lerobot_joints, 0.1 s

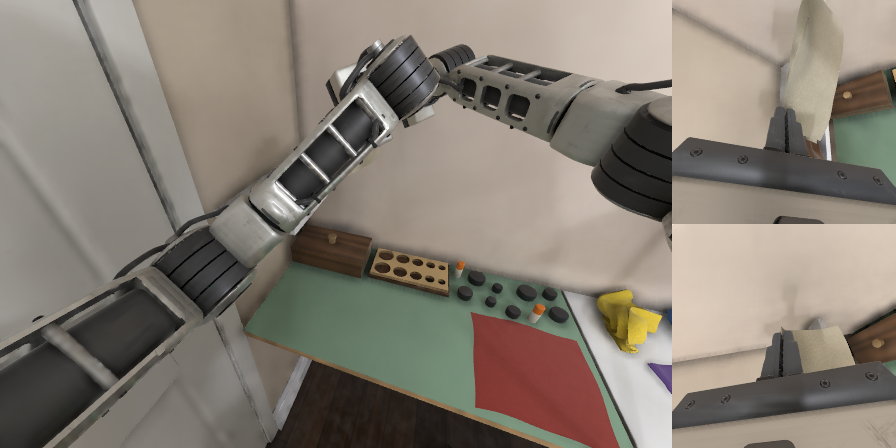R joints 103 16 -95 42 -96 34 89, 781 -123 502, 88 26 -41, -28 -41 -87, 2. L joints 74 -13 -44 75 -14 -103 -20, 609 -5 501, 86 29 -42, -29 -41 -86, 2. Torso joints 485. Base. Head 0 34. Camera 128 0 617, 83 0 -56, 0 -100 0
{"right_j1.pos": 102.8, "right_j2.pos": 15.9, "right_j3.pos": -94.8, "right_j4.pos": 41.8, "right_j5.pos": -96.4, "right_j6.pos": 33.7, "right_j7.pos": 88.8, "right_grip.pos": 2, "left_j1.pos": 74.3, "left_j2.pos": -13.1, "left_j3.pos": -44.2, "left_j4.pos": 74.7, "left_j5.pos": -13.9, "left_j6.pos": -103.2, "left_j7.pos": -20.3, "left_grip.pos": 2, "t1.pos": 485.2, "forward.pos": 0.0, "left.pos": 0.0, "turn_left.pos": 0.0, "pan.pos": 0.0, "tilt.pos": 34.3}

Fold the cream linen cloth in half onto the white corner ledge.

{"right_j1.pos": 102.8, "right_j2.pos": 15.9, "right_j3.pos": -94.9, "right_j4.pos": 41.8, "right_j5.pos": -96.5, "right_j6.pos": 33.6, "right_j7.pos": 88.9, "right_grip.pos": 0, "left_j1.pos": 72.7, "left_j2.pos": -14.6, "left_j3.pos": -41.9, "left_j4.pos": 74.8, "left_j5.pos": -17.5, "left_j6.pos": -102.6, "left_j7.pos": -22.3, "left_grip.pos": 0, "t1.pos": 485.2, "forward.pos": 0.0, "left.pos": 0.1, "turn_left.pos": 0.0, "pan.pos": 0.2, "tilt.pos": 34.3}
